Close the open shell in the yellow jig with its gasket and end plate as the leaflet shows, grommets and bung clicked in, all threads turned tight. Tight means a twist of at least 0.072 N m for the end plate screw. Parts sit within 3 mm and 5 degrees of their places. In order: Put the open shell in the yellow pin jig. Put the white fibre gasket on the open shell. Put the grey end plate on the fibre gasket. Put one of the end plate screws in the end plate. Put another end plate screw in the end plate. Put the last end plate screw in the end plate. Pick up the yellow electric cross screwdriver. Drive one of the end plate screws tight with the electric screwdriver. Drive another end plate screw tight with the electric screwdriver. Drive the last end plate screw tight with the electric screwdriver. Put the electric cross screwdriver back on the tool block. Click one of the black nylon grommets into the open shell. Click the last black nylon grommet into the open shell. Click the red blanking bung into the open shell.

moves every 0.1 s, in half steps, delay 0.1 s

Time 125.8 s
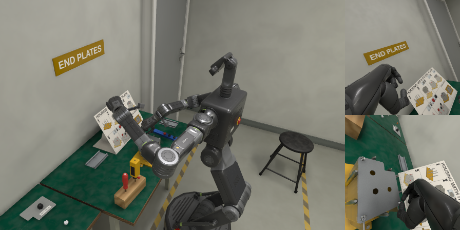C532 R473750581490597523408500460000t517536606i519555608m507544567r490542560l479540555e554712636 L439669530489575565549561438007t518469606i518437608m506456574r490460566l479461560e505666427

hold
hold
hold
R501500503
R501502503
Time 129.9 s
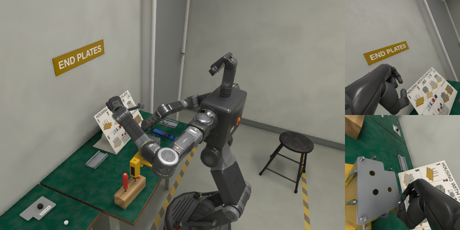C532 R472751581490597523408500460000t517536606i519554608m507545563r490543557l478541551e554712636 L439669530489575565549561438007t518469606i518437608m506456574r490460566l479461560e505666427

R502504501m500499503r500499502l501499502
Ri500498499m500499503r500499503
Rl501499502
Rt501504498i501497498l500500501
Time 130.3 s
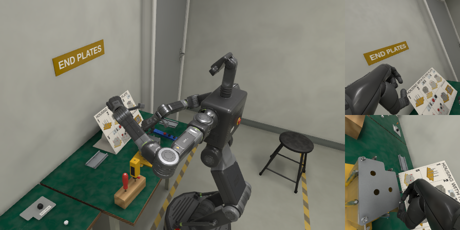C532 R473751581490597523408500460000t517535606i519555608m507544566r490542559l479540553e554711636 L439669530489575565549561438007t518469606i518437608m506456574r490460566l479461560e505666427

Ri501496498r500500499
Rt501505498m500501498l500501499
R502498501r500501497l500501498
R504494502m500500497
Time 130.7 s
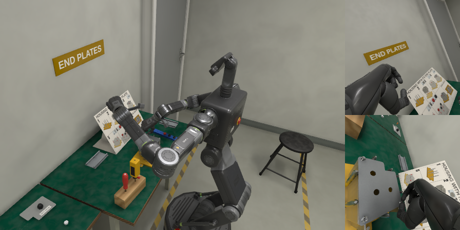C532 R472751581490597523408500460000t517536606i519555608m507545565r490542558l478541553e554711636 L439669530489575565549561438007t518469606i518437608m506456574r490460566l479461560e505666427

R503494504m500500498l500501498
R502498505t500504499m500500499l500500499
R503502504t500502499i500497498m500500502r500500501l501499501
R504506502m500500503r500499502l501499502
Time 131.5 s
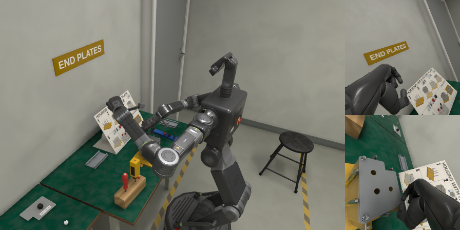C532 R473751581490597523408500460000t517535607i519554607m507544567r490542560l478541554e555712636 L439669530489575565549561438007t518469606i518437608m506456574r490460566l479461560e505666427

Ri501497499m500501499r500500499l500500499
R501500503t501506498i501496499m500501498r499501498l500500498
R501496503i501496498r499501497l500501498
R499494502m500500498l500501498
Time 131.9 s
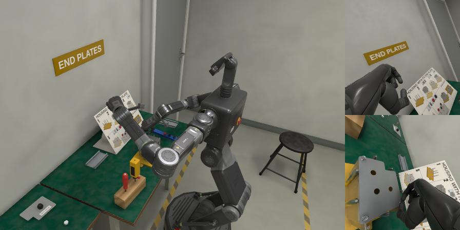C532 R473751581490597523408500460000t517536607i519555608m507544565r490542558l478541553e554712636 L439669530489575565549561438007t518469606i518437608m506456574r490460566l479461560e505666427

Rt500505497i500496498
R498498499t500503498i500498499l501500500
R500504500m500500502r500499502l501499502
Rm500500503
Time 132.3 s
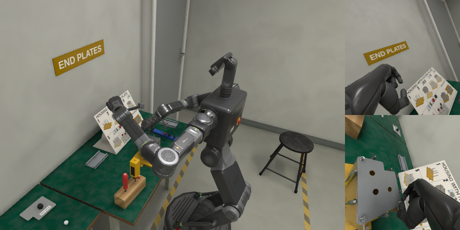C532 R472751581490597523408500460000t517536607i519555608m507544564r490542557l478541552e554711636 L439669530489575565549561438007t518469606i518437608m506456574r490460566l479461560e505666427

R504504502r500499502
hold
Rt501504499i501497499
Ri501496498r500501499
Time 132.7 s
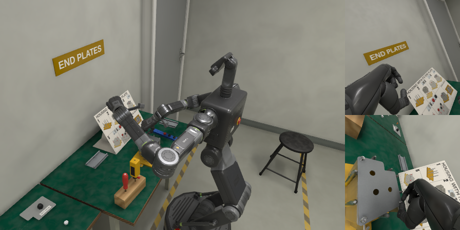C532 R472751581490597523408500460000t517536606i519555608m507544567r490541559l478541554e554712636 L439669530489575565549561438007t518469606i518437608m506456574r490460566l479461560e505666427

R502502501t501505498m500500498l500500499
R502498501i500495498r500501498l500501498
R502496501m500500497r500501498
R504496502r500501498
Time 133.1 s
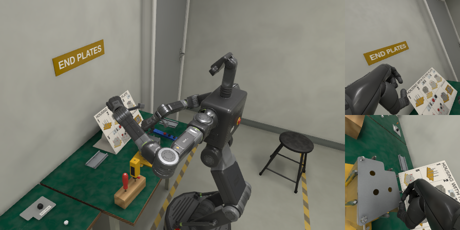C532 R472751581490597523408500460000t517536606i519555608m507544564r490543557l478541552e554711636 L439669530489575565549561438007t518469606i518437608m506456574r490460566l479461560e505666427

R506496501t501504498i501497498r500500499
R506502501t501503499i501498499m500500502r500499501l501500501
R504504502m500500503r500499502l501499502
R502504501i500498499m500500503r500499503
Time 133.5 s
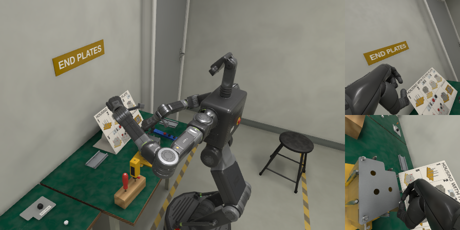C532 R473751581490597523408500460000t518536607i519555608m507544565r490542558l479541553e554712636 L439669530489575565549561438007t518469606i518437608m506456574r490460566l479461560e505666427

Rl500499502
Ri500497498m500500502
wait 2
R502500501
R502502501t500502499i500498499
Rt500501500i500499500
Rt500499500i500501500
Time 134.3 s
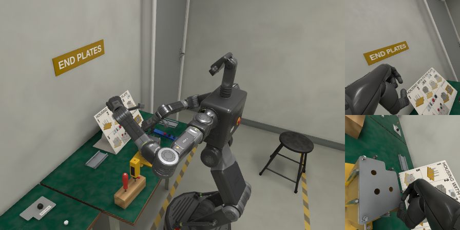C532 R473751581490597523408500460000t517536607i519555608m507544568r490541560l478540554e555712636 L439669530489575565549561438007t518469606i518437608m506456574r490460566l479461560e505666427

Ri500502500
Rt500497500i500503500
Rt500497500
Rt500497500i499503500
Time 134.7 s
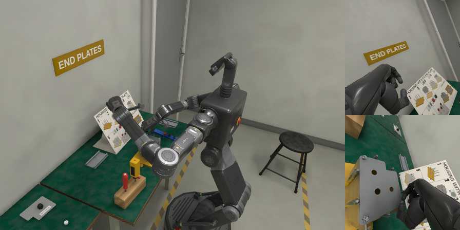C532 R473752581490597523408500460002t517534607i519557608m507544568r490541560l478540554e555712636 L439669530489575565549561438007t518469606i518437608m506456574r490460566l479461560e505666427

Rt500499500i499503500
Ri499503500r500500501
Rt500501500m500500502r500500502l500500502
Rm500499505r500500503l500500503
hold
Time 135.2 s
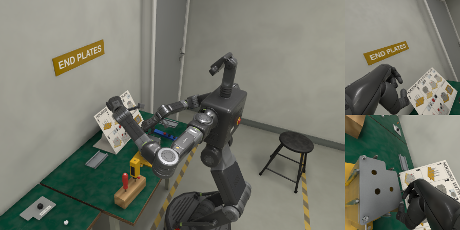C532 R473752581490597523408500460005t517533607i518561608m507544569r490541561l478540556e555712636 L439669530489575565549561438007t518469606i518437608m506456574r490460566l479461560e505666427

Rr500500502
Rm499500502r500500502l501500501
R502490501
R502476501l500500501
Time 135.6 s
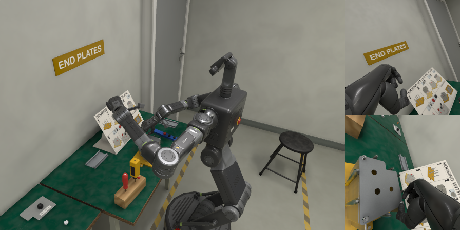C532 R473751581490597523408500460004t517533607i518561608m506543574r490541565l479540558e555712636 L439669530489575565549561438007t518469606i518437608m506456574r490460566l479461560e505666427

R506456501r500499501
R516442503l500499501
R533428505r500499501
R549416508
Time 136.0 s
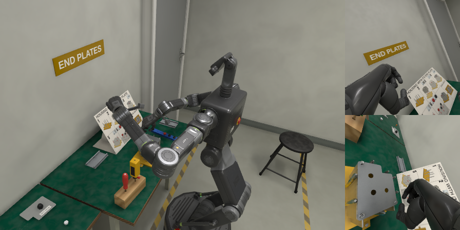C532 R475743581490597523408500460004t517533607i518562608m506543574r490540566l478539559e554710637 L439669530489575565549561438007t518469606i518437608m506456574r490460566l479461560e505666427

R565416509
R571424510e510470534
R566446510
R551466509
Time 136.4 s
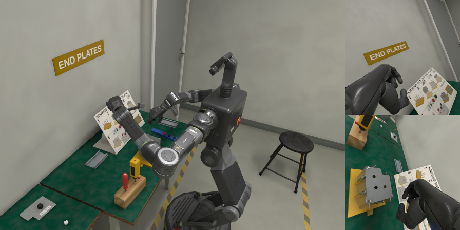C532 R487727583489597523408499460004t517533607i518562608m506543574r490540566l478539559e556705643 L439669530489575565549561438007t518469606i518437608m506456574r490460566l479461560e505666427

R535484506
hold
hold
hold
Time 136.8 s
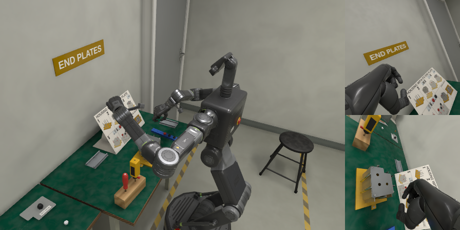C532 R493724584490597523408500460004t517533607i518562608m506543574r490540566l478539559e558703647 L439669530489575565549561438007t518469606i518437608m506456574r490460566l479461560e505666427

hold
B498504501
B495510502
B491517504
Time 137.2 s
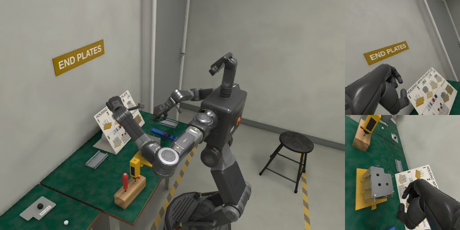C532 R492724582490597523408500460004t517533607i518562608m506543574r490540566l478539559e557703644 L439669529488575565549561438007t518469606i518437608m506456574r490460566l479461560e505666425

B486525506
B482532508
B479538510
B476544511
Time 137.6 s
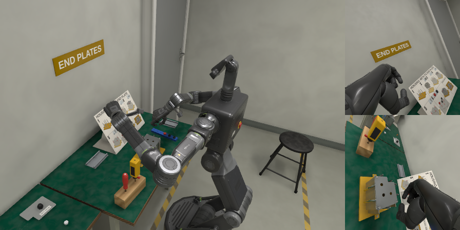C532 R491724566489597523409500458004t517533607i518562608m506543574r490540566l478539559e554703630 L439669511487575565550561439007t518469606i518437608m506456574r490460566l479461560e507666409

B473549512
B471553513
B470555514
B467559515
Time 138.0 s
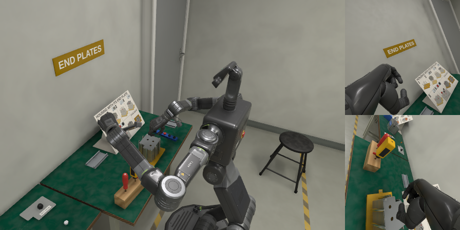C532 R489724538489597523411500455004t517533607i518562608m506543574r490540566l478539559e550703605 L438669482485575564553561441007t518469606i518437608m506456574r490460566l479461560e511666383

B466560515
B466562515
B467562515
B467560515
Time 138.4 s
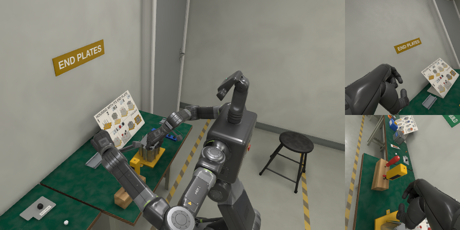C532 R488724510488597522413500451004t517533607i518562608m506543574r490540566l478539559e547703583 L440669451482575564555561443007t518469606i518437608m506456574r490460566l479461560e515666359

B468557515
B470554514
B472551513
B475546511
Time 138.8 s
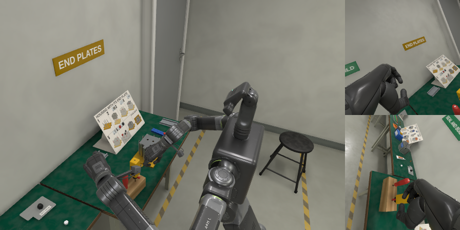C532 R488724476487597522415500447004t517533607i518562608m506543574r490540566l478539559e544703548 L443669415479575563557561446007t518469606i518437608m506456574r490460566l479461560e523666323

B478541510
B481534508
B484528507
B489521505
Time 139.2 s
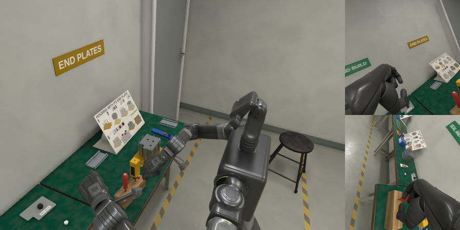C532 R489724457486597522416500445004t517533607i518562608m506543574r490540566l478539559e543703530 L445669395478575562559561447007t518469606i518437608m506456574r490460566l479461560e528666305

B493514504
hold
hold
hold
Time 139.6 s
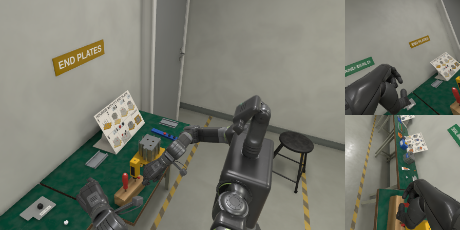C532 R490724452486597522417500445004t517533607i518562608m506543574r490540566l478539559e543703526 L446669390477575562559561447007t518469606i518437608m506456574r490460566l479461560e529666300

hold
hold
hold
hold
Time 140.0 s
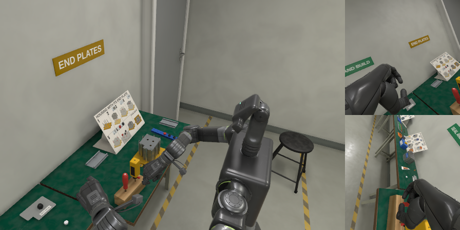C532 R489724452486597521417500445004t517533607i518562608m506543574r490540566l478539559e542703526 L446669390477575562559561447007t518469606i518437608m506456574r490460566l479461560e529666301

hold
hold
Ri500499500
Rt500498504i499503505m500500504r500500501
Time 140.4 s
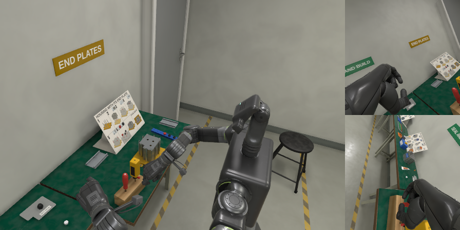C532 R489724453486597521417500445004t517533607i518561608m506543574r490540566l478539559e542703526 L446669390477575562559561447007t518469606i518437608m506456574r490460566l479461560e529666300

Rt500487512i499515514m499504520r500497509l501499504 L502498501
Rt501470517i501532516m498526542r498510538l501499523
Rt500465513i503536509m498550544r495543553l498521545
Rt499472504i502523501m499556527r497560542l492556540
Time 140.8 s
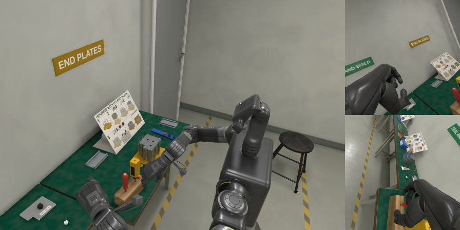C532 R489724452486597521417500445046t518511623i517588626m505557609r489542594l480536576e542703526 L446669390477575562559561447007t518469606i518437608m506456574r490460566l479461560e529666300

Rt497484498i503511498m500533507r499553516l492560518
Rt498492498m500517500r502525500l496538498
Rr501512498l500514495
Rl500507496
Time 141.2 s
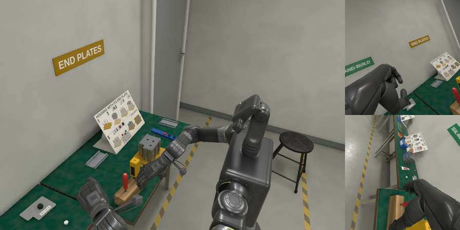C532 R489724452486597521417500445096t515488623i521605624m504605625r488603622l472599605e542703526 L446669390477575562559561447007t518469606i518437608m506456574r490460566l479461560e529666300

Rt500506501i500496501m500498500r500500499l500502499
R496496509498506499500t500511501i500489501m500492500r500492499l500496502
R489492519496516498500t500513501i500485501m500488500r500489500l501493504
R480488532495528497500t500513500i500488500m500488500r500488500
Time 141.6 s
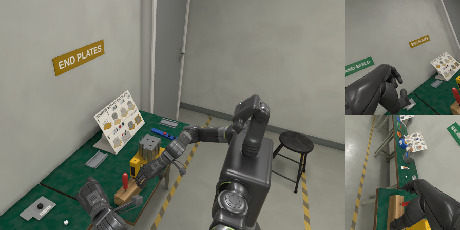C532 R489724453487597521415500447087t515497624i521597626m504600625r488600621l472599605e542703526 L446669390477575562559561447007t518469606i518437608m506456574r490460566l479461560e529666300

R474484541493534497500t500512500i500489500m500488500r500488500l500493503
R471480546493538497500t500506500i500496500m500490500r500490500l500492503
R471480546493538497500t500504500i500496500m500495500r500495500l500492502
R472478544492538498500t500502500i500499500m500501500r500497500
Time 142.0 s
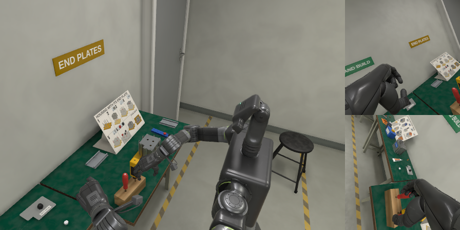C532 R482720462495598518404500472061t515509624i521585625m504585625r488585622l472588609e542702526 L446669390477575562559561447007t518469606i518437608m506456574r490460566l479461560e529666300

R472478544491538500500t500507500i500497500m500501500l500498500
R471478546491538500500t500501500i500499500m500499500
R471480546491538500500m500497500
R471480546491538500500
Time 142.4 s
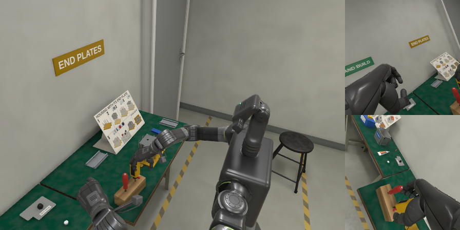C532 R476716471500599512400500499057t515512624i521583625m504585625r488584622l472586609e541700526 L446669390477575562559561447007t518469606i518437608m506456574r490460566l479461560e529666300

R473482547491538500500
R473486547493538501500t500499500
R470488548492540503500
R473496547492538503500
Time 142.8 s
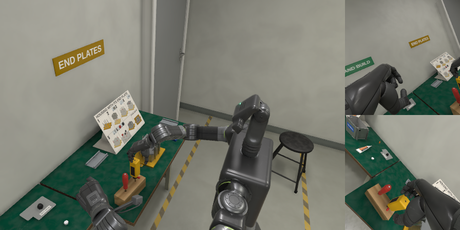C532 R470714480502600506403500526058t515511624i521583625m504584625r488584622l472586609e540699525 L446669390477575562559561447007t518469606i518437608m506456574r490460566l479461560e529666300

R473504547491538505500
R480512537494532504500e498500499
R488516525496524503500
R494512513499514502500
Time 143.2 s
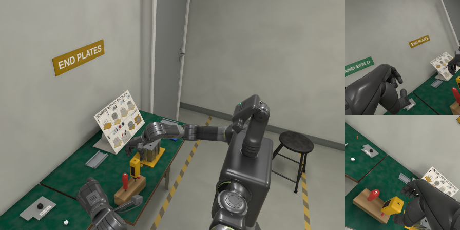C532 R466715486501600500411500545058t515511624i521583625m504584625r488584622l472586609e540700525 L446669390477575562559561447007t518469606i518437608m506456574r490460566l479461560e529666300

R500506504499506502500
hold
hold
hold
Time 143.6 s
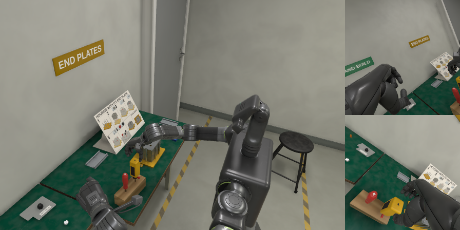C532 R465717487500600500413500549058t515511624i521583625m504584625r488584622l472586609e540700525 L446669390477575562559561447007t518469606i518437608m506456574r490460566l479461560e529666301

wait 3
R504498502
hold
hold
R503512504500498500500
R499528506500496500500
R499544506500496500500
R502552505
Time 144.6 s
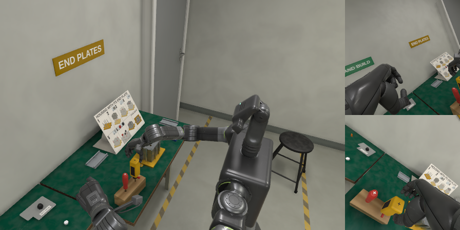C532 R465720488500600500412500548058t515511624i521583625m504584625r488584622l472586609e541702526 L446669390477575562559561447007t518469606i518437608m506456574r490460566l479461560e529666301

R503558504
R502560501
R502558501
R504556500
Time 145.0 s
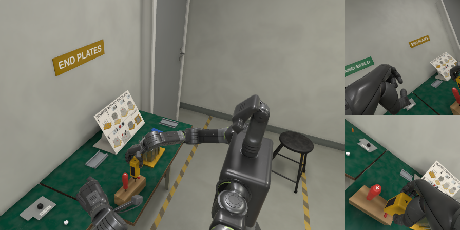C532 R465733488500600500412500547058t515511624i521583625m504584625r488584622l472586609e546709525 L446669390477575562559561447007t518469606i518437608m506456574r490460566l479461560e529666301

R504544502
R502532501
R501514503
hold
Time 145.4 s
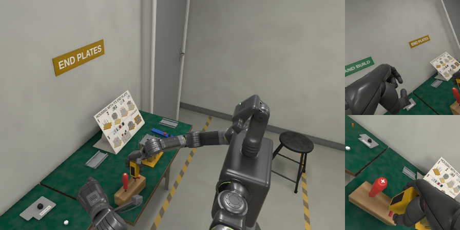C532 R465741488500600500412500547058t515511624i521583625m504584625r488584622l472586609e547711525 L446669390477575562559561447007t518469606i518437608m506456574r490460566l479461560e529666301

hold
Rt500503500i500497500m500497500r500497500l500498500
Rt500505500i500495500m500495500r500495500l500496500
Rm500495500r500495500l500496500
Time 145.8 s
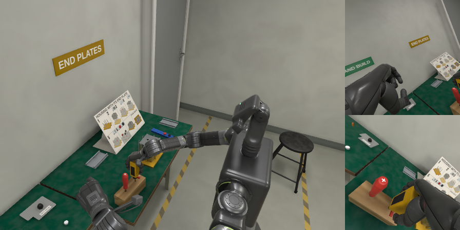C532 R465741488500600500412500547055t515512624i521581626m504582625r488582622l473585609e548712525 L446669390477575562559561447007t518469606i518437608m506456574r490460566l479461560e529666301

Rt500504500i500495500m500495500r500495500l500496500
Rt500504500i500495500m500495500r500495500l500496500
Rt500504500i500495500m500495500r500495500l500496500
R502498501t500504500i500495500m500495500r500495500l500496500
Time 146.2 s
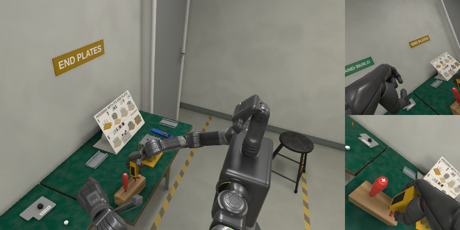C532 R465741488500600500412500547042t515518624i521574626m504575626r488575622l472578609e548712525 L446669390477575562559561447007t518469606i518437608m506456574r490460566l479461560e529666301

Rt500499500i500499500m500499500r500494500l500496500
Rt501515497i500491498m500496498l500493500
Rt502532491i500483496m500491497l500495500
Rt504542483i499476493m500488496r500493498
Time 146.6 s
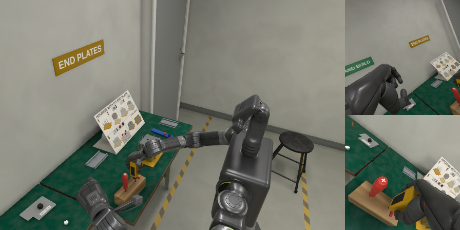C532 R465741488500600500412500547037t516521624i521573625m504574625r488570622l472571609e548712525 L446669390477575562559561447007t518469606i518437608m506456574r490460566l479461560e529666301

Rt504540484
Rt504541483i499474492m501485496l500497500
Ri500473492
hold
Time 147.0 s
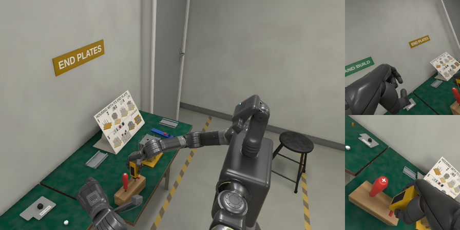C532 R465741488500600500412500547036t517522624i521573625m504573625r487568621l472568609e548712525 L446669390477575562559561447007t518469606i518437608m506456574r490460566l479461560e529666301

hold
R502482501e494486504
R502464501
R501438503
R502424501t501541482
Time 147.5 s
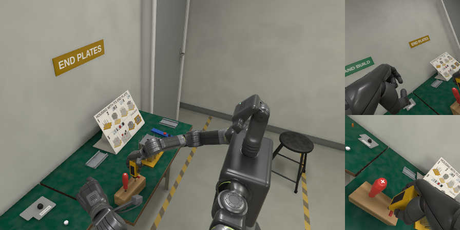C532 R465737488500600500412500547036t517522624i521573626m504573625r487568621l472568609e546709526 L446669390477575562559561447007t518469606i518437608m506456574r490460566l479461560e529666300

R502414501
R503416504
R497422521504500497500
R491428540504500495500
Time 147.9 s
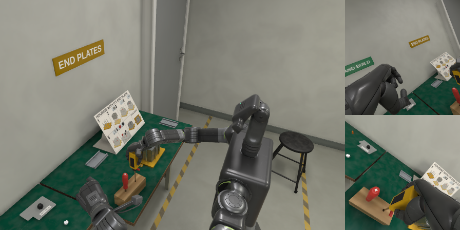C532 R465722489500600500412500547036t516522624i521573626m504573626r487568621l472568609e542702526 L446669390477575562559561447007t518469606i518437608m506456574r490460566l479461560e529666300

R487436567507502495500
R488440588508504493500e497448530
R490448598508508493500e505454531
R495454602504510495500e509460531
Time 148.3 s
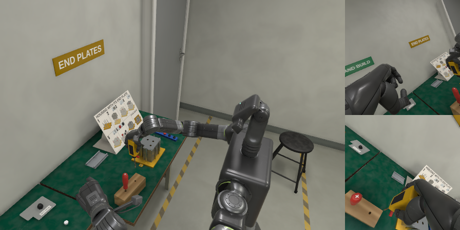C532 R462710503505600505413502549036t516522624i521573626m504573626r487568621l472568609e541692531 L446669390477575562559561447007t518469606i518437608m506456574r490460566l479461560e529666300

R498462604504510497500e515468529
R501468607504512497500e518470531
R506478607501514498500
R509484609500514500500
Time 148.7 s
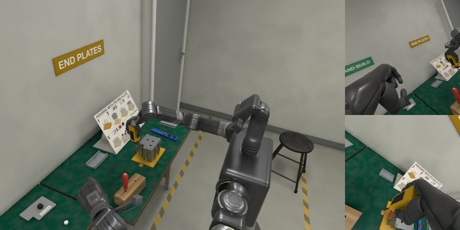C532 R461703521508599507416503555036t516522624i521573626m504573626r487568621l472568609e543687536 L446669390477575562559561447007t518469606i518437608m506456574r490460566l479461560e529666300

R515492612499516502500
R519498612499516502500
R522506606498516504500
R525512608499518506500
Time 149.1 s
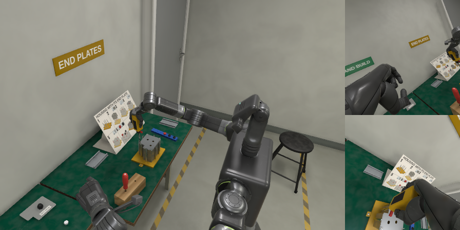C532 R463702546509600505423503564036t516522624i521573626m504573626r487568621l472568609e550685543 L446669390477575562559561447007t518469606i518437608m506456574r490460566l479461560e529666300

R529516605498518508500
R533518605497518507500e542502527
R534518599497518507500t500541482m500485495r501495499e539498526
R535518588498518508500
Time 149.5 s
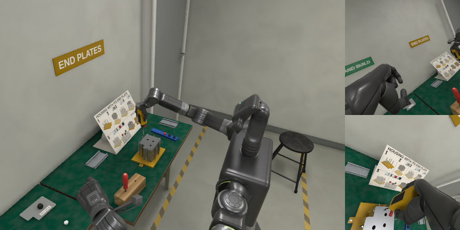C532 R468706565505600502431502572036t516522624i521573626m504573626r487568621l472568609e556686547 L446669390477575562559561447007t518469606i518437608m506456574r490460566l479461560e529666300

R528514565498512508500
R521506544499508506500 L503498499
R508500520
R504498506500502500500
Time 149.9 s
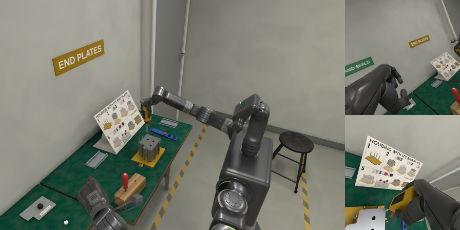C532 R473710580500600500438500578036t514522624i521572626m504573626r487568622l472568609e563687551 L446669391477575562559561447007t518469606i518437608m506456574r490460566l479461560e529666300

R501494498
hold
Rt503542483r501494498
R504496500
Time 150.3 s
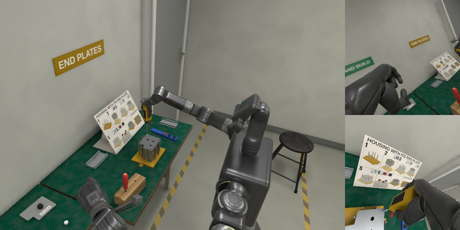C532 R473709580500600500438500579036t514522624i521572626m504573626r487568621l472568609e562687550 L446669390477575562559561447007t518469606i518437608m506456574r490460566l479461560e529666300

hold
hold
R503496499
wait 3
R504500500501500503500
